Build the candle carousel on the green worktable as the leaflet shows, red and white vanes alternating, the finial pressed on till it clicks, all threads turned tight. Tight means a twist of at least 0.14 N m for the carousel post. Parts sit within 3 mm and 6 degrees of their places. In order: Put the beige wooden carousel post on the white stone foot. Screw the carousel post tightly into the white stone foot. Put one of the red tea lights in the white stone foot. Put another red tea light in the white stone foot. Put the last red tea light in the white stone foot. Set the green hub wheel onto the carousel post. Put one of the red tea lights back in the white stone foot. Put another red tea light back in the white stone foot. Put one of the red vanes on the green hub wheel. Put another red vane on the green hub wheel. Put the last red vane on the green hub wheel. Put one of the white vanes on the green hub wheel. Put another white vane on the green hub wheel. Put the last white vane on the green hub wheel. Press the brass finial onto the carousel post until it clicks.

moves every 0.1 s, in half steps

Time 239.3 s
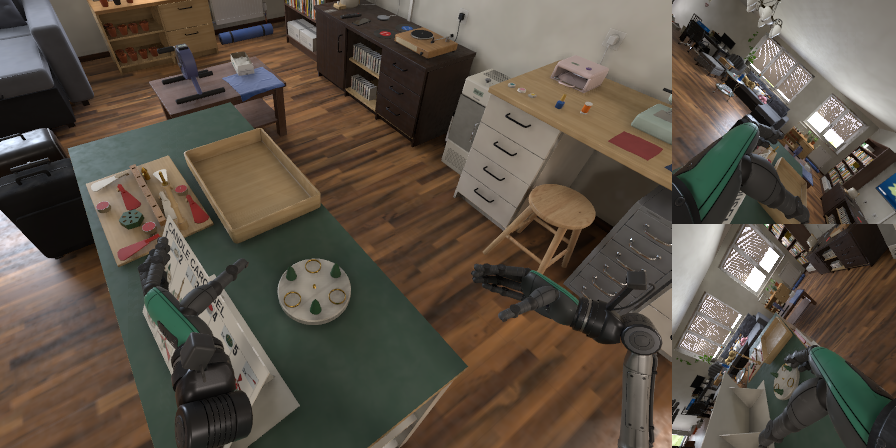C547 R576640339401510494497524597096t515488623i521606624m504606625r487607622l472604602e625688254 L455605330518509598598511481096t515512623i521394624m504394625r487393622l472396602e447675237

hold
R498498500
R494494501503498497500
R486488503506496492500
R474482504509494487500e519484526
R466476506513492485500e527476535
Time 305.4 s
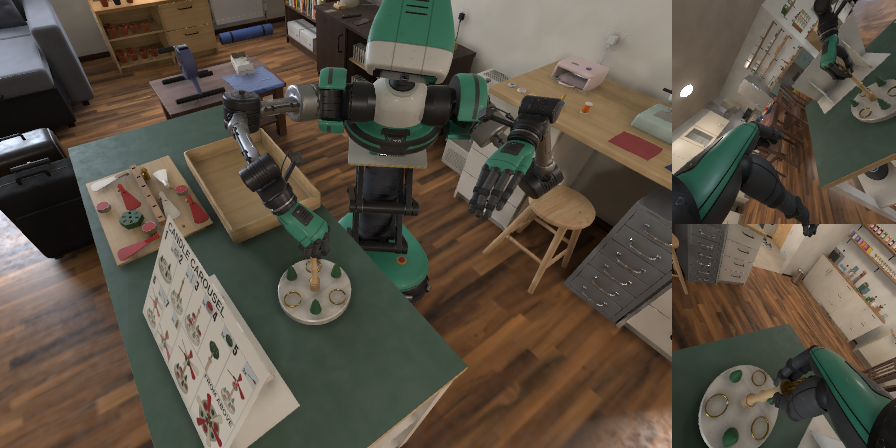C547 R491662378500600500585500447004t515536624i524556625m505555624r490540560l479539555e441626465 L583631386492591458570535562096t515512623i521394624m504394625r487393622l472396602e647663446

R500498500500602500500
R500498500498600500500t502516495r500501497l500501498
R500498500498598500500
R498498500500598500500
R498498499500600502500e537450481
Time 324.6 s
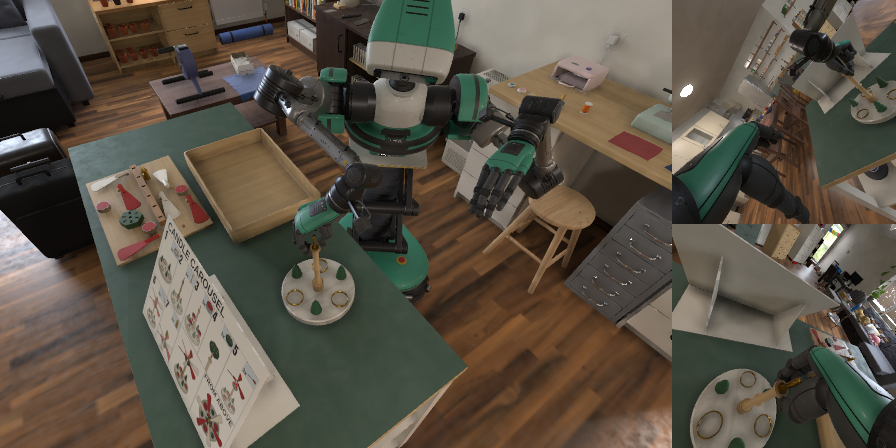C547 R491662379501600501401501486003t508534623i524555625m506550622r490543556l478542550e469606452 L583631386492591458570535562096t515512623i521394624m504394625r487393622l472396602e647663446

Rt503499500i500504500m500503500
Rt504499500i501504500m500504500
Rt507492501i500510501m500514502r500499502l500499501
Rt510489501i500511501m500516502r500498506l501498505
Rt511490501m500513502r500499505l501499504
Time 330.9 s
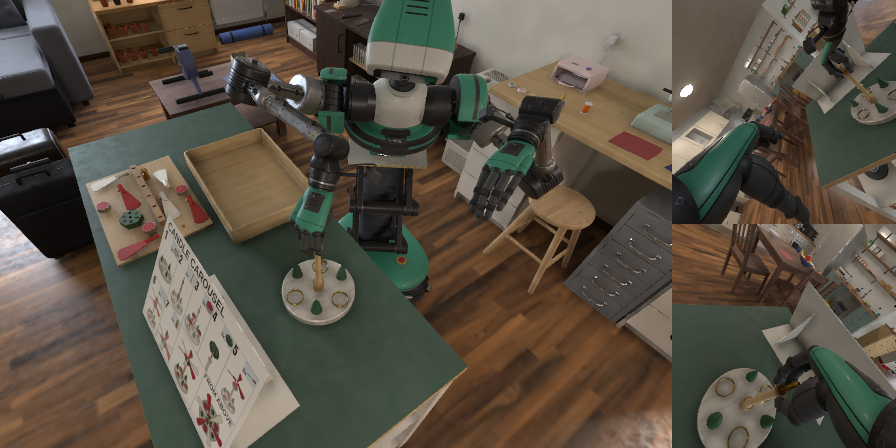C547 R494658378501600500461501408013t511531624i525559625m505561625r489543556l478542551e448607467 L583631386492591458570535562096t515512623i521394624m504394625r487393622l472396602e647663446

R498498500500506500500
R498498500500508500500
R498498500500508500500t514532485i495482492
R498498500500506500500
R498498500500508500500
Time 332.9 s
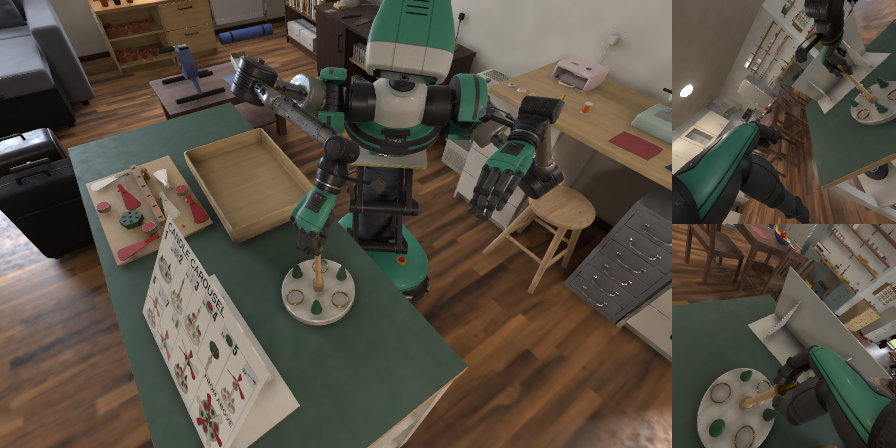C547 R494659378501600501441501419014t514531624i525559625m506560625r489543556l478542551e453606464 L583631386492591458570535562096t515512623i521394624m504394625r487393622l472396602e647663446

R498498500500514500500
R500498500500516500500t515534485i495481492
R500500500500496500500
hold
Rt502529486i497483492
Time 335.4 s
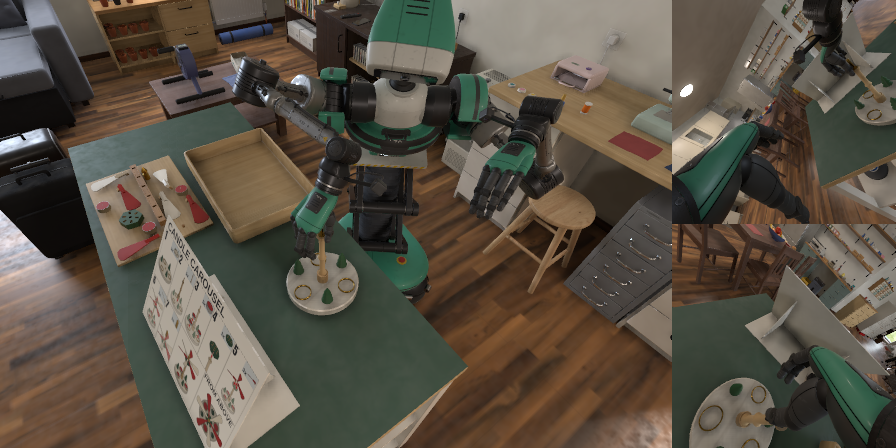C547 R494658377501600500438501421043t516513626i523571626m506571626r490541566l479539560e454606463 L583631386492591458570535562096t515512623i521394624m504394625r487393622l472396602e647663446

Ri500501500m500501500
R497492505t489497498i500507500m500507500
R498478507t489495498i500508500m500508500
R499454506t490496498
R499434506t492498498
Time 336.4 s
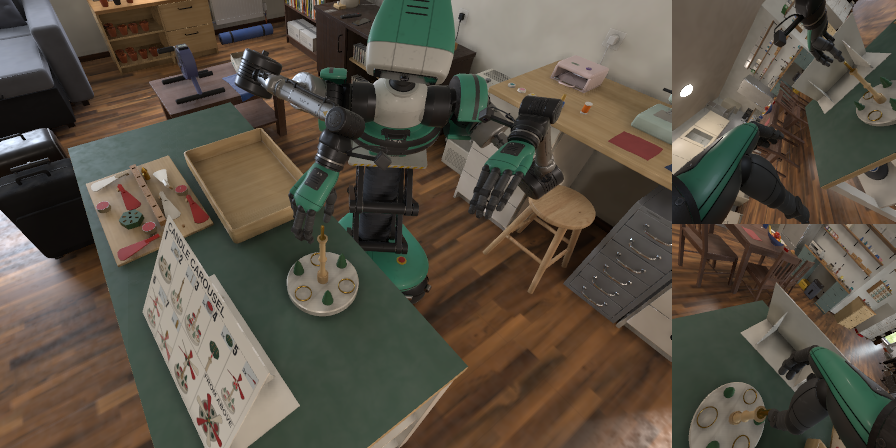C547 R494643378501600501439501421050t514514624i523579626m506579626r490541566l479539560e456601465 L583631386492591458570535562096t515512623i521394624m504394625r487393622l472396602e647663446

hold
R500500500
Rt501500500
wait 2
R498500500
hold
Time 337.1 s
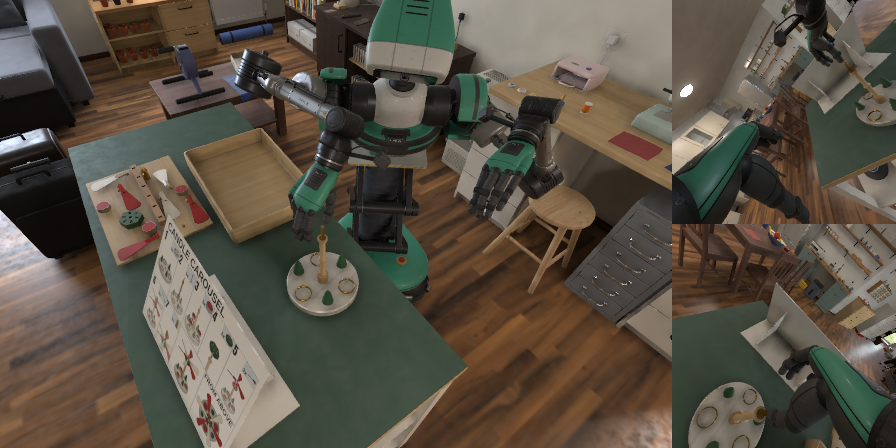C547 R494643378501600501439501421050t515514624i523579626m506579626r490541566l479539560e456601465 L583631386492591458570535562096t515512623i521394624m504394625r487393622l472396602e647663446

hold
R503498503500494500500t500501500i500499500m500498500
R504498509500484500500t500505500i500495500m500495500
R505500513500474500500i500494500m500494500
R506500517500466500500t500505500
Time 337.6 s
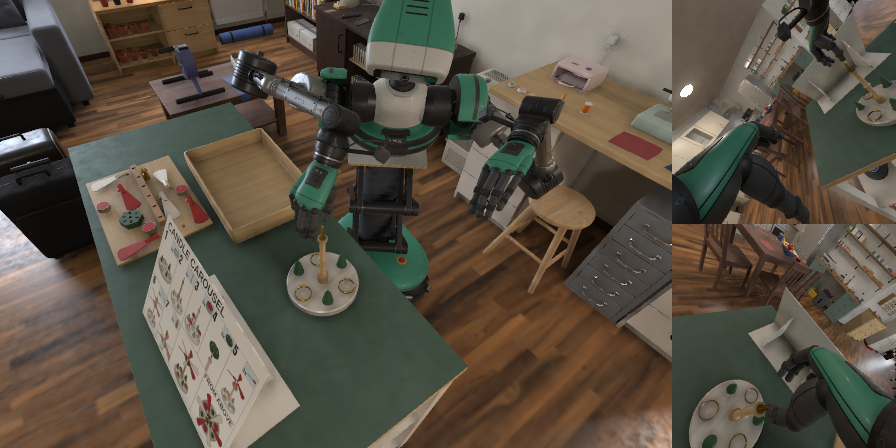C547 R495643380501600501451501413041t515518624i523574626m506574626r490541566l479539560e453603466 L583631386492591458570535562096t515512623i521394624m504394625r487393622l472396602e647663446

R507500519500462500500t500501500m500499500
R507500519500462500500t500508499i500495499m500496499r500500498l500500499
R508508517500468500500t500501500i500498500m500498500r500499500l501500500e476512518
R507518513500476500500t500505499i500497499m500497499e481510515
R504530509502486500500t501515497i500492499m500492498r500500498l500501498
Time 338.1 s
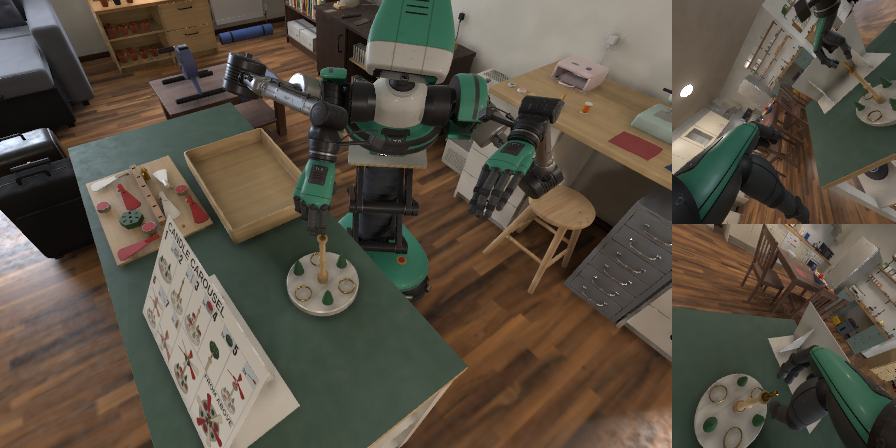C547 R497646384500600500478500402030t515524624i523569625m506570625r490540566l479539559e445606471 L583631386492591458570535562096t515512623i521394624m504394625r487393622l472396602e647663446

R501542504502494500500t500500501i500501500m501500500r500501500l500501500
R500548500t500495501m500503501l500500501
R500548500r500500501
R498536500
R498524500
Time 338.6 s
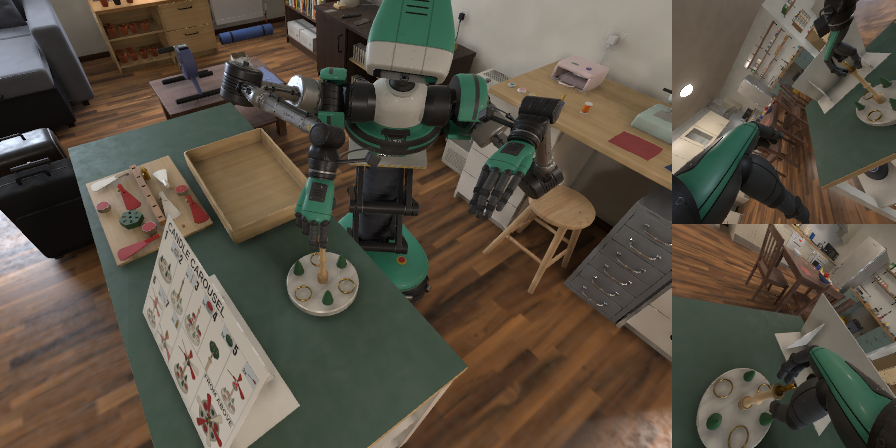C547 R496657384500600501480501402033t515523624i523571625m506571625r490540566l479539560e443611471 L583631386492591458570535562096t515512623i521394624m504394625r487393622l472396602e647663446

hold
R502502501
hold
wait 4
R498498500
hold
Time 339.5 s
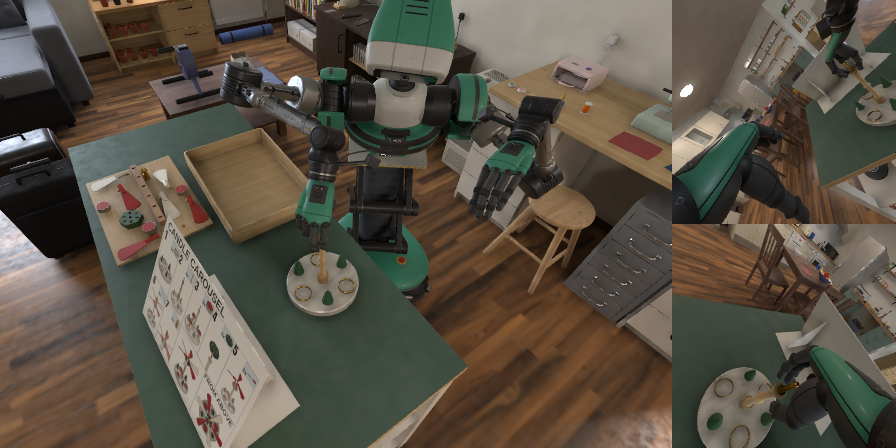C547 R497658384500600501480501402033t515523624i523571625m506571625r490540566l479539560e443611471 L583631386492591458570535562096t515512623i521394624m504394625r487393622l472396602e647663446

hold
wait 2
R502500500t500503500i500498500m500497500
R502500500498500500500t500505500i500496500m500495500
Ri500496500m500495500
Rt500504500i500496500m500495500
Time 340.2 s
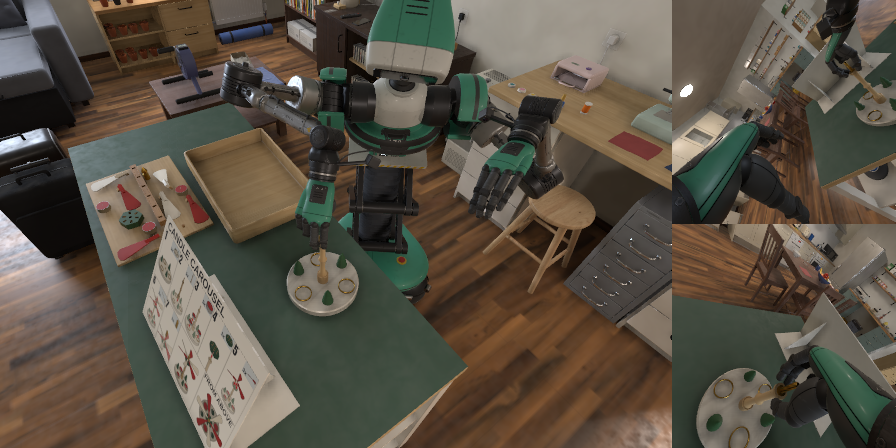C547 R497658384500600500480500402024t515527624i523567625m506566625r490540566l479539560e443611471 L583631386492591458570535562096t515512623i521394624m504394625r487393622l472396602e647663446

Rt500503500i500496500m500495500
Rt500503500i500496500m500495500
Rt500499500i500496500m500495500
Ri500495500m500500499
Ri500495500m500501499
Rt500508498i500498499m500495498
Rt501519495i499494497m500490497r500500497l500500498
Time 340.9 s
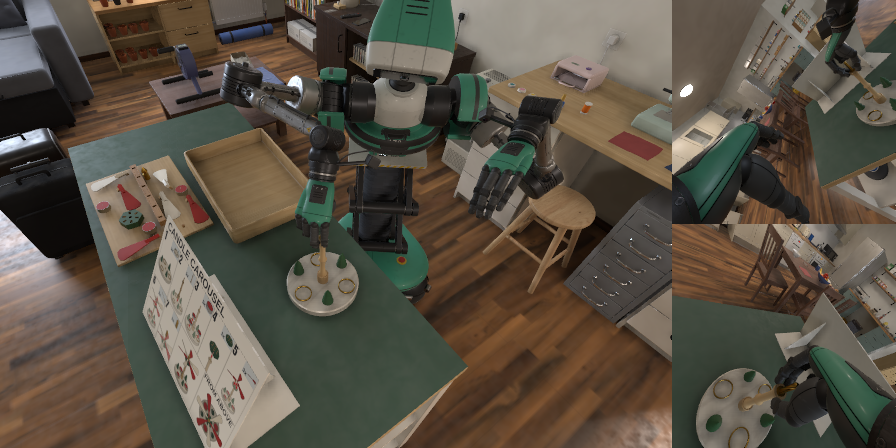C547 R497658384500600500480500402018t515528624i524561625m506561625r490540566l479539560e443611471 L583631386492591458570535562096t515512623i521394624m504394625r487393622l472396602e647663446

Rt502522493i498491496m500489496l501500497
Rt502524492i498489496m499488495r500500497
Rt502523492r500500497l501501497
Rr500500497
Rr500500497l500500498
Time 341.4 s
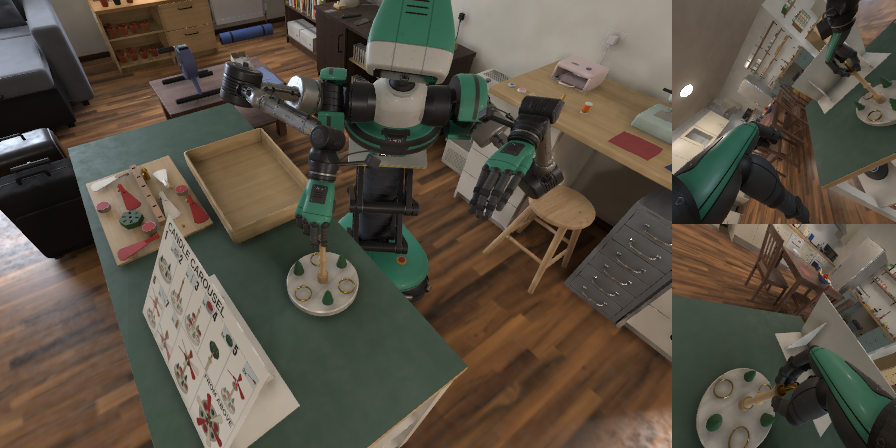C547 R497658384500600500480500402016t516530624i523561625m506561625r490540561l479540555e443611471 L583631386492591458570535562096t515512623i521394624m504394625r487393622l472396602e647663446

Rr500501497l500500498
hold
Rr500501498l500501498
hold
R498498500500512500500e508490498
R498498500500522500500m500487494r500501498l500501499
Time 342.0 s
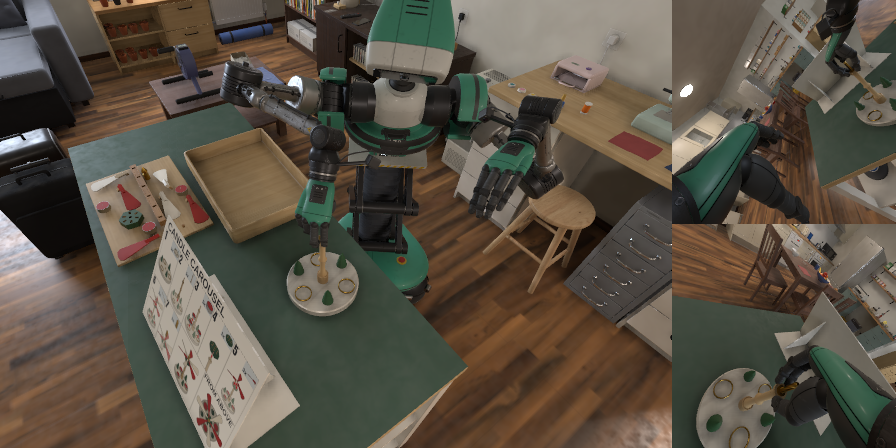C547 R497658384500600500476500403016t515530624i524561625m506561625r490541557l479541552e443611470 L583631386492591458570535562096t515512623i521394624m504394625r487393622l472396602e647663446

R500500500500526500500t502524491i498489496
R500500500500524500500t503527489i498488495m499485493r499501499l500501499
R499498502500520500500t505530488i498487495m499483492r499501499
R499498502500516500500t507531487i498486495
R498498500500514500500m500482491r500501500
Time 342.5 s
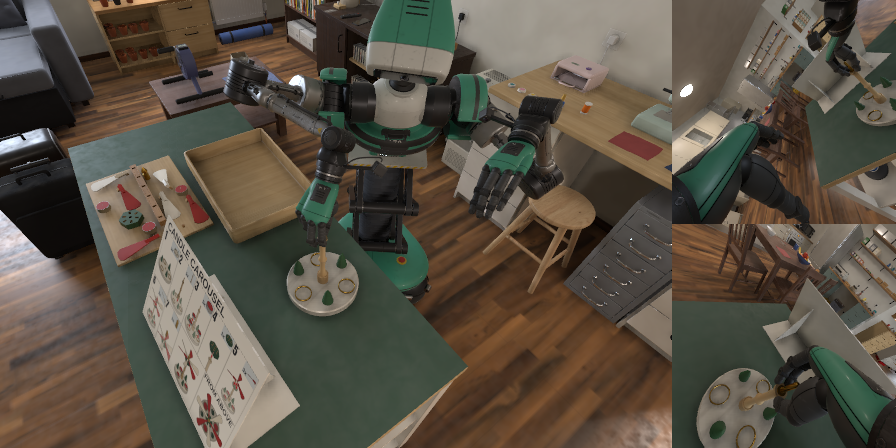C547 R497658384500600500458500409015t513531624i525559625m506561625r490543556l478542551e447608468 L583631386492591458570535562096t515512623i521394624m504394625r487393622l472396602e647663446

R498498500500514500500
hold
Rt508532486
hold
hold
R500498502500508500500t510532486e510490498
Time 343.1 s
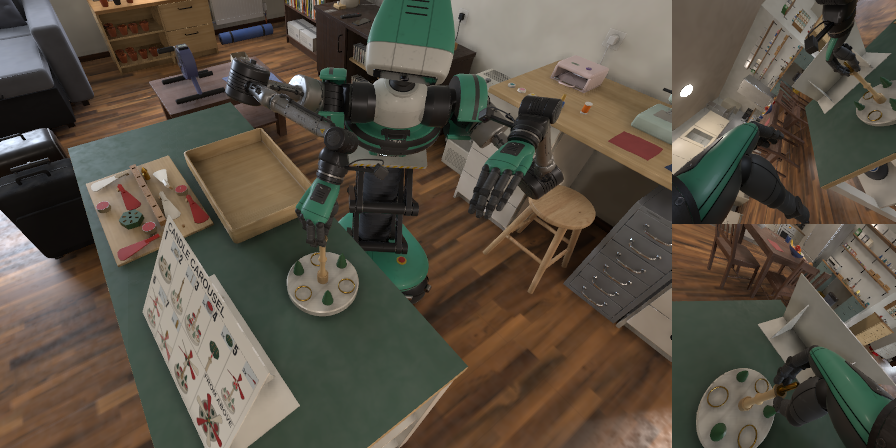C547 R496658384500600500453501412015t513530624i525559625m509561625r490543556l478542551e448608467 L583631386492591458570535562096t515512623i521394624m504394625r487393622l472396602e647663446

R500498502500516500500
R500498500500518500500
R500500500500516500500t511532486i495487494m496480490
R500498500500512500500
Rt513532486
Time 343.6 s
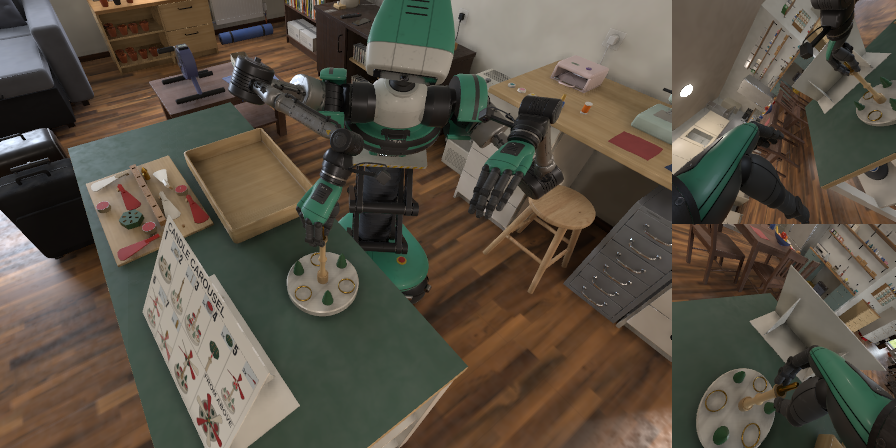C547 R496658384500600501442501419015t512530624i524559625m511561625r490543556l478542551e451606465 L583631386492591458570535562096t515512623i521394624m504394625r487393622l472396602e647663446

R500498502500506500500
R500498502500506500500t515533486
R500498502500506500500
R500498502500500500500t516533485m494479489
hold
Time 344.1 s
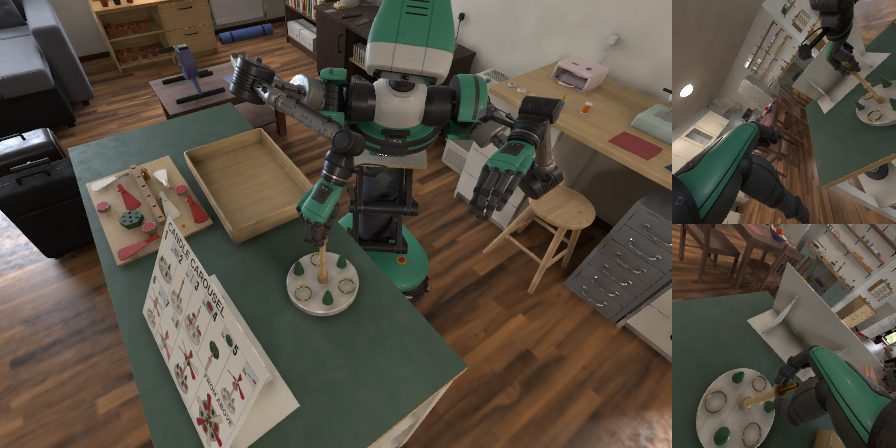C547 R496658384500600501440501420015t512530624i524560625m511561625r490543556l478542551e451606465 L583631386492591458570535562096t515512623i521394624m504394625r487393622l472396602e647663446

hold
hold
Rt517533485m494478488
Rt513527490i498489496m494481491
Rt506511497i499495498m499493497
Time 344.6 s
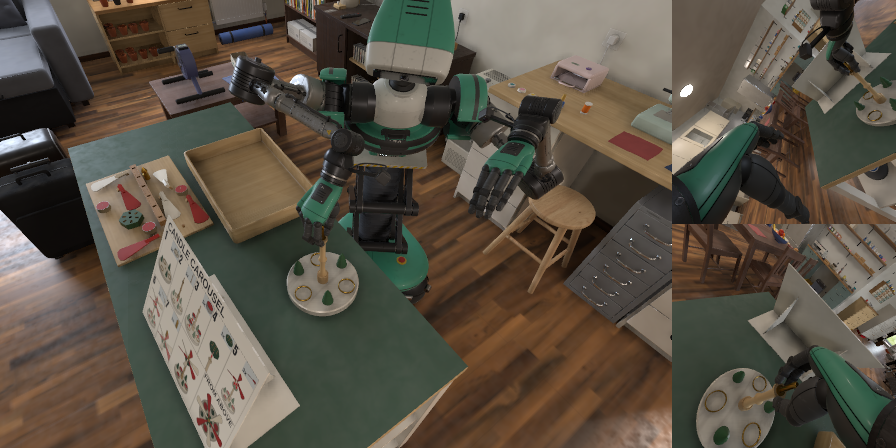C547 R496658384501600501440501420015t515530624i524560625m505559625r490543556l478542551e451606465 L583631386492591458570535562096t515512623i521394624m504394625r487393622l472396602e647663446

Rt499499500i499500500m505503501
Rt497499500i500501500m505503501
Rt498499500i500501500m503503501
Rt499499499i500501499m502502499
Rt500496500i500504500m501506499r500499501l500500501
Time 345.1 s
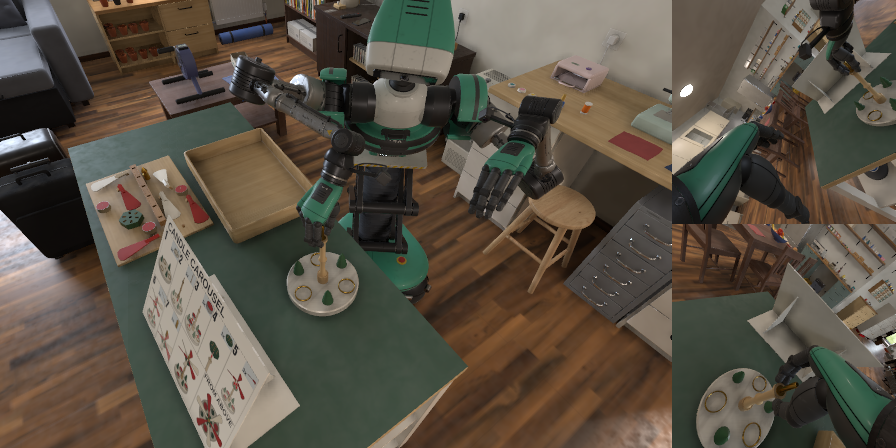C547 R497658384501600501440501420022t513527624i524563625m511565625r490543556l478542551e451606465 L583631386492591458570535562096t515512623i521394624m504394625r487393622l472396602e647663446

R500500500t501494500i500509500m500509499r500498503l501498503
Rt502496501i500506501m497507500r500498506l501497504
Rm498502500r500500505l500499504
Rt501500500m497499500r500500503l500500503
Rr500500502l500500503
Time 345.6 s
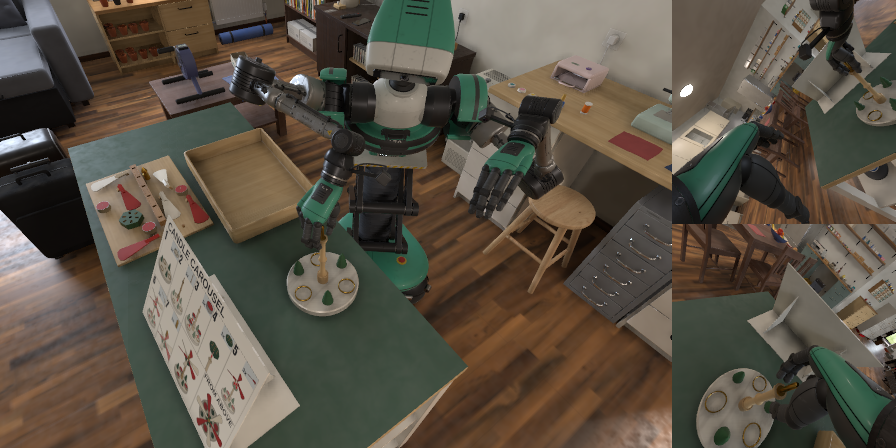C547 R497658384501600501440501420033t515522625i524570626m508571625r490541562l478540557e451606465 L583631386492591458570535562096t515512623i521394624m504394625r487393622l472396602e647663446

Ri500501500r500500502
Rm499500500r500500502
Rr500500502l501500501
R500498502t500498500i500502500m499502500l501500501
R500486502t500492500i500508500m500508500r500499501
R500470500r500499501
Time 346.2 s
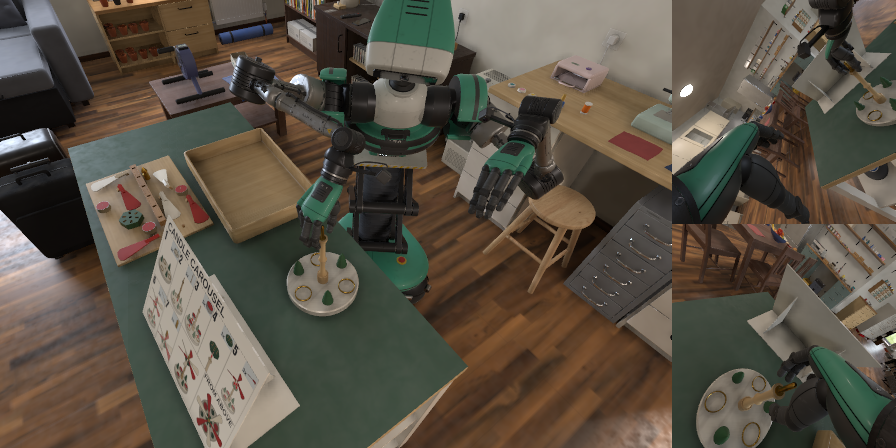C547 R496656384501600501440501420043t514518624i524576626m506576625r490541565l479539559e451606465 L583631386492591458570535562096t515512623i521394624m504394625r487393622l472396602e647663446

R500450500m500505500
R500434502
R500440502
R500458500e510484506
R500478500
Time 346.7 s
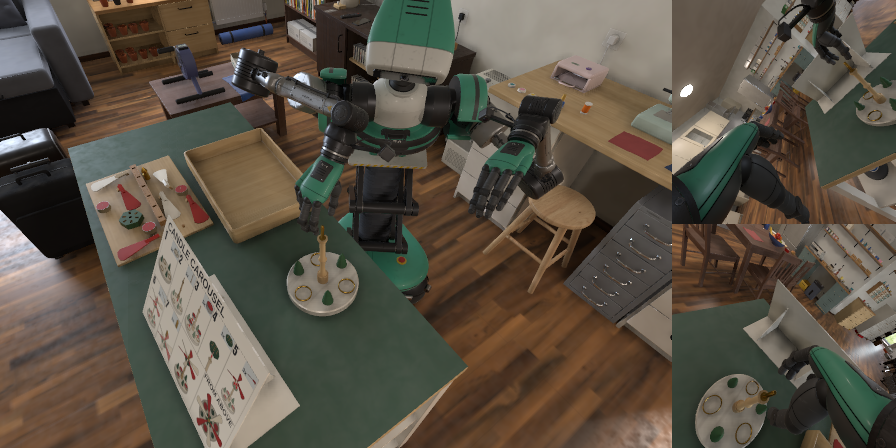C547 R497643384501600501440501420049t514515624i524579626m506579625r490540566l479539559e453602467 L583631386492591458570535562096t515512623i521394624m504394625r487393622l472396602e647663446

hold
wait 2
Rt500499500i499501500
Rt500494501i498507501m499490496
Rt500485501i495517501m498475482
Rt501479499i495519499m499468464
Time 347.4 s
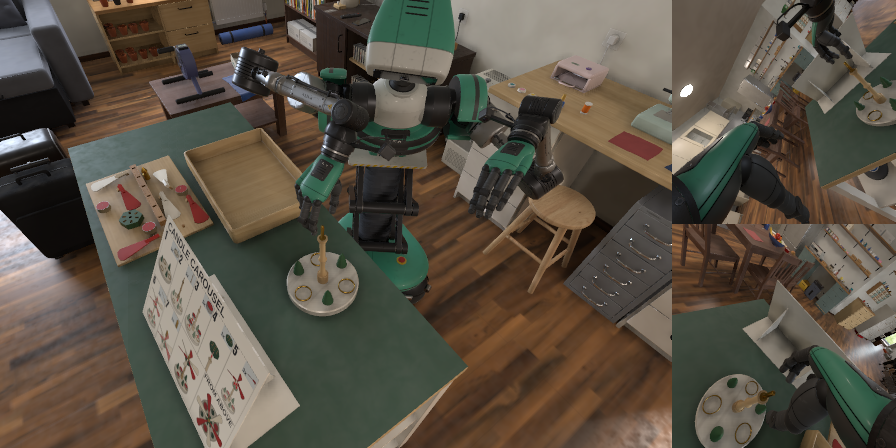C547 R497643384501600501440501420055t514507625i522588627m505566618r490540566l479539559e454601467 L583631386492591458570535562096t515512623i521394624m504394625r487393622l472396602e647663446

Rt501481498i494517497m501477461
Ri496510497m501491471
Rt500495499
hold
Rt500499500m500500498
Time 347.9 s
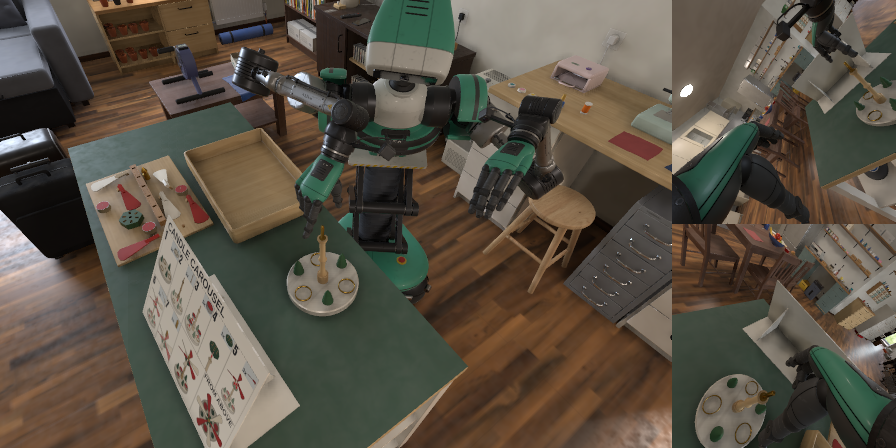C547 R497643384501600501440501420069t515488623i516602625m506543575r490540566l479539559e454601467 L583631386492591458570535562096t515512623i521394624m504394625r487393622l472396602e647663446

R498496500t500504501i499496500
R497490503t500510501i499490500
R491486504498504499500t500513501i500491500
R482488509494510499500t500512501i500494499
R467494516491514498500t500506499i500492499
